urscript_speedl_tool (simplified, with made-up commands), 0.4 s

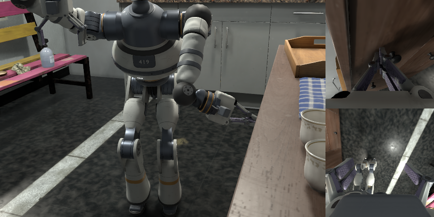R -323 215 1116, 0 100 0, -99 0 12, 120. L 263 424 945, 92 40 -2, -39 90 -20, 0. Camera 562, -1 37 93, 100 3 0

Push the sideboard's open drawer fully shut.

right: speedl(in_tool([0.000, 0.000, 0.000, 0.00, 0.00, 0.00]), a=5)
right: rq_move(0)
left: speedl(in_tool([-0.007, -0.001, -0.025, 0.01, 0.00, -0.01]), a=5)
left: rq_move(170)
